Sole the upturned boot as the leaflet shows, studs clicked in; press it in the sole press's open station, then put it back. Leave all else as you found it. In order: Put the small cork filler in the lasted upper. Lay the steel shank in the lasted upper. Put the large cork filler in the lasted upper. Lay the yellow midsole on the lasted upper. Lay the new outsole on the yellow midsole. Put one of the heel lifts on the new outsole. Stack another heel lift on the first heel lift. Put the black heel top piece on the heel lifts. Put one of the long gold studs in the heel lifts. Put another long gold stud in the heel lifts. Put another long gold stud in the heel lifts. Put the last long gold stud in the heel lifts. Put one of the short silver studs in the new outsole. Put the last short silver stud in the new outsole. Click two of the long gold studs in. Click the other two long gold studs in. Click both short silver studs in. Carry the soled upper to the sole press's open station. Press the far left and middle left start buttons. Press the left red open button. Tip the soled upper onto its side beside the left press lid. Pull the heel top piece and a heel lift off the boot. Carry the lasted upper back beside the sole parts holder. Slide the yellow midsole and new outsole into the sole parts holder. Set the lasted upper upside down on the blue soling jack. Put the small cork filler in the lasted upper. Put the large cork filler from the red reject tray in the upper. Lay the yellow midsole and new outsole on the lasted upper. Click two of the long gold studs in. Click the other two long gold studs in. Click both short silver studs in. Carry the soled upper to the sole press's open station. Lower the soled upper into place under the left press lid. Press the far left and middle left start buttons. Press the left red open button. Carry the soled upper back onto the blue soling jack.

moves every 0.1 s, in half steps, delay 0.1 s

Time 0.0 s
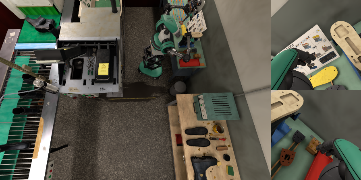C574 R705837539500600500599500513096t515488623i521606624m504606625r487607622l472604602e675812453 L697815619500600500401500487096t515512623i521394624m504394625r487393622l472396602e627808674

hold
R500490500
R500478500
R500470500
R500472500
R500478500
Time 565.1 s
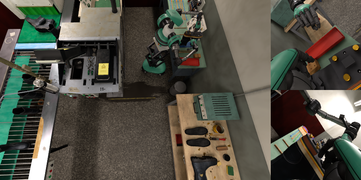C574 R717843546520578559472446580034t515513610i515580611m506544574r490540566l479539560e652829448 L732835593508600499504500600070t515512623i515398625m506456576r490460569l479462565e670817661

R504490501496504500500t500496507i500506509 L493496506502496501500l500499497
R514476503490508504500t501492513i500511515 L484492517507490503500
R519464507483512506500t498486513i500515512 L472486532512482503500e478478534
R520458510477514508500t499484507i500514504 L464484542515476506500
R515458512476516507500t503483501i501513499 L457480548517474507500
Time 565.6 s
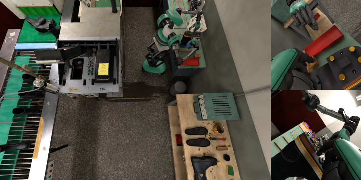C574 R720839546521582553477451584049t515504622i515593625m506544574r490540566l479539560e656827448 L729834596506600504497496600070t515512623i515398625m506456575r490459566l478461560e668815665

R511462515477518508500t501490499 L456478547519474507500l501500500
R505468519477518508500t500494499i500504499 L456480545518474509500
R500472522477516510500 L459482544516474509500
R496476526478516511500 L467494539512478507500
R490480530478516511500 L476510527509484506500
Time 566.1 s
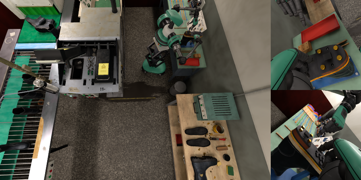C574 R722831550520593531493469595072t515487623i515606624m506544574r490540566l479539560e667821450 L718829608497598519475481595070t515512623i515398625m506456575r490459566l479461560e660810674

R484484535478516511500 L488518515505492504500
R480488535478518511500 L495512507
R474492537480518513500 L499504502502500501500
R469494541480516513500
R465496544480516513500
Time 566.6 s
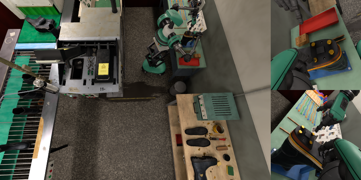C574 R717827558513599510510488599072t515487623i515606623m506544574r490540566l479539560e681813456 L714831612493597523468476592070t515512623i515398625m506456575r490459566l479461560e657810677

R465500544480516513500e552452547 L500498500
R465500544480516513500
R465498544478516511500
R465500544480516513500
R465500544480516513500
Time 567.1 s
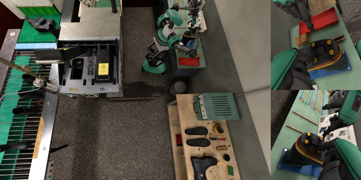C574 R708827568502599490525509597072t515487623i515606623m506544574r490540566l479539560e695802468 L714831612493597524468475592070t515512623i515398625m506456575r490459566l479461560e658810677

R470508538482514512500
R479520526488510508500
R489524513494506504500
hold
R498504499
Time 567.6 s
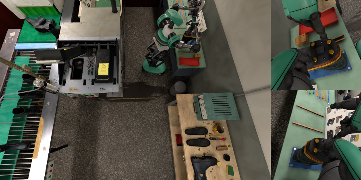C574 R701830576492597477533524591072t515487623i515606623m506544574r490540566l479539560e702795480 L714831612493597523468475592070t515512623i515398625m506456575r490459566l479461560e658810677

hold
hold
hold
hold
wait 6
R500514500502500501500 L501506498502500501500
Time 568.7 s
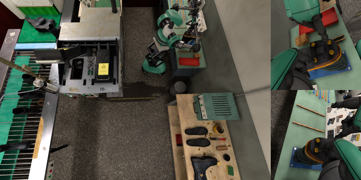C574 R701831576492597477533524591072t515487623i515606623m506544574r490540566l479539560e702795480 L714831612493597523468475592070t515512623i515398625m506456575r490459566l479461560e658810677

R502526501504500500500 L503512497504500501500
R502528501 L503516497
R500520500 L501516498
R498518499 L498514499
R498518499i501500500 L499514502e497500503
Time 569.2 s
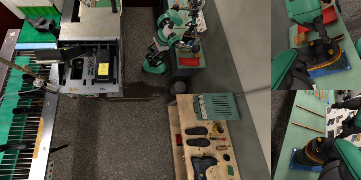C574 R701835576493598481534521592072t515487623i515606623m506544574r490540566l479539560e702797479 L715834612492596525468474591070t515512623i515398625m506456575r490459566l479461560e658811676

R501518498 L502522501i501495499
L504532501i502494498
Ri503499501 L504534501
L504538501i502493498
Li503493498
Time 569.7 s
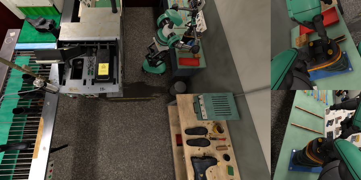C574 R701835576494598482534519592072t515487623i513606623m506544574r490540566l479539560e702798478 L714835612495598521468478592070t515512623i514398624m506456575r490459566l479461560e657812678

Ri504499500 Li503492498
hold
Ri505499500 Li504492497
Ri505497501 Li504491497
R503518497i505495502 L503528497
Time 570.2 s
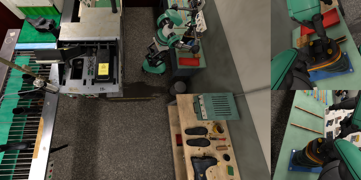C574 R701836576494598483534518592072t515487623i514605623m506544574r490540566l479539560e702798478 L714835612495598519467480592071t515512623i514397624m506456575r490459566l479461560e656813679

R503522497i505493503 L503522497
R501528496i504491504 L504514495i504491497
R500534496i504490504 L504506495i504492497
R498538493i504489503 L503504497i504492497
R498542493i504490503 L503504497
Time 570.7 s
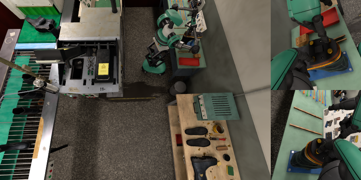C574 R701836577495599485535516592070t515487623i515602624m506544574r490540566l479539560e702798477 L714835612494597521468478592073t515512623i516392623m506456575r490459566l479461560e657812678

hold
Li502497499
Li501497499
Li501498499
Li501499500
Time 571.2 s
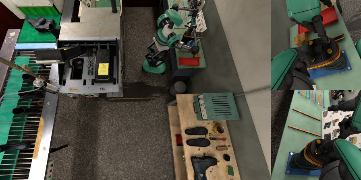C574 R702836577496599487535513593069t515487623i516600625m506544574r490540566l479539560e701799476 L714835612493597524468475591074t515512623i517391623m506456575r490459566l479461560e658811677

R497532492 L504504500i501500500
R497522492 L504502500i501500500
R497510492 L503498499i500501500
R498500495e507480520 L502492501
R502486494 L494480500i500502501
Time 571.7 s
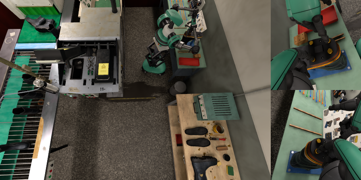C574 R702835577494599484534517592070t515487623i516601625m506544574r490540566l479539560e701799477 L715834612492597524468474591073t515512623i517392622m506456575r490459566l479461560e658811677

R511474494 L484466498i499502501
R532472491i500494501 L462468492i499502501e489480506
R555484487i497508498 L442484490e478486517
R559502487i497512497 L439500491
R548512489i498512497 L454510492
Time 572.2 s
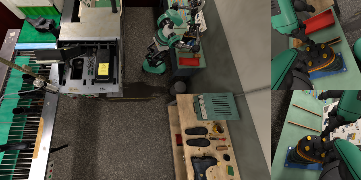C574 R710831574492598480534522592068t515487623i517597626m506544574r490540566l479539560e702796478 L706829610492596525468474591072t515512623i516394624m506456575r490459566l479461560e656808678

R528510494i499506498 L474510496
hold
R502500501
hold
hold
hold
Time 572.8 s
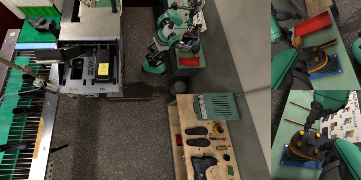C574 R715832573492598479533522592072t515487623i515606624m506544574r490540566l479539560e702798478 L701830609492596525468474591072t515512623i516394624m506456575r490459566l479461560e653809681

hold
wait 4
R501506498497498501500 L497512497498496499500
R501512496496494500500 L494524493497492501500
R501516498 L495526496497494501500
R500516500 L496520499
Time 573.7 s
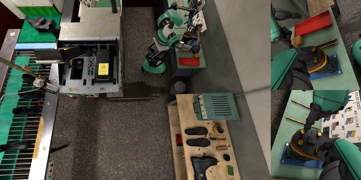C574 R715834573493597477531524592072t515487623i515606624m506544574r490540566l479539560e703799478 L700834609491597524466474590072t515512623i516394624m506456575r490459566l479461560e652810681

R500516500 L498514499
R501516498 L500514500
R501516498 L502524501
L501532503
L503534503
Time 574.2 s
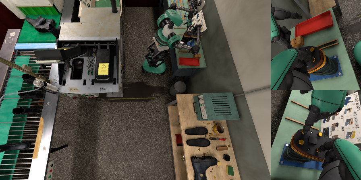C574 R715835573494598480531521593072t515487623i514606623m506544574r490540566l479539560e702800477 L700836608492597521465477591072t515512623i514394624m506456575r490459566l479461560e651812682

Ri502500500 L503534503
L503534503509500506500i503500501
Ri503500500
Li504500501
Ri503500500
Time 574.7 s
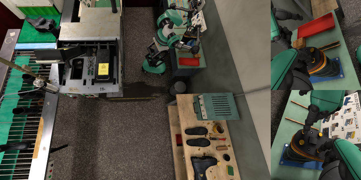C574 R714835573494598480532521593072t515487623i514606623m506544574r490540566l479539560e702800477 L700836608495598518464481591072t515512623i513395624m506456575r490459566l479461560e649814684

Ri504498501
R503516499i504497502 L503528503i505500501
R503520499i504495502 L503522503
R503526497i503493502 L504514501
R501534496i503492502 L502506501
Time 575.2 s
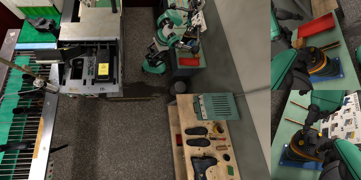C574 R715835573495598481532520593071t515487623i515604624m506544574r490540566l479539560e702800477 L700836608494598518464481591072t515512623i515394624m506456575r490459566l479461560e649814684

R500536496i503492503 L502504501
R500538496i503491503
Ri503489503
Li502500500
Ri503490503 Li502500500
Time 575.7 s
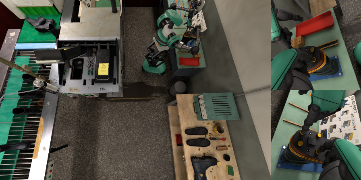C574 R715836574496599484532516593070t515487623i515601624m506544574r490540566l479539560e702801476 L700835608492597521464477591072t515512623i516394624m506456575r490459566l479461560e651812683

hold
hold
R497530490 L501506503
R498518493 L503504503i502499500
R498506493 L503500503
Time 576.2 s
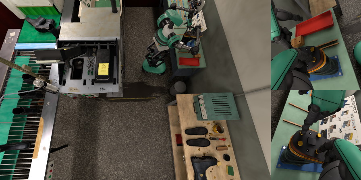C574 R715836574496599484532517593070t515487623i515601625m506544574r490540566l479539560e701801476 L700835608492597522464477591072t515512623i516395624m506456575r490459566l479461560e651812682

R498496495 L502494501i501500500
R509484495e506480517 L513482501
R526470495 L529468503i499502501e518476481
R557470492i500497501 L560470507e528478472
R587484492i498510498 L590486512i499500500e539484462
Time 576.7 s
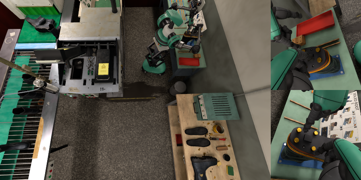C574 R719831573493597478531523592065t515487623i518592627m506544574r490540566l479539560e702798478 L704831609491597523465475590072t515512623i517394624m506456575r490459566l479461560e653810681

R607500491i497513497 L610502516i499500500
R613504491i498510497 L614506515
R609508492 L614506515500500500500
R601514490 L610502516
R572528492 L608506515
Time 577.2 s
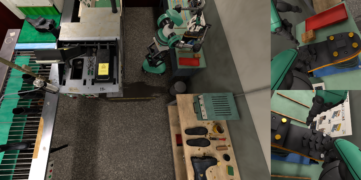C574 R746831571492597477531524592072t515487623i515605624m506544574r490540566l479539560e707799485 L732830613490597523465475590072t515512623i516395624m506456575r490459566l479461560e665808668

R534544496 L604514514
R507538498 L576530509
R500520500 L537546504
Re498494499 L509540504e502514505
L499520502
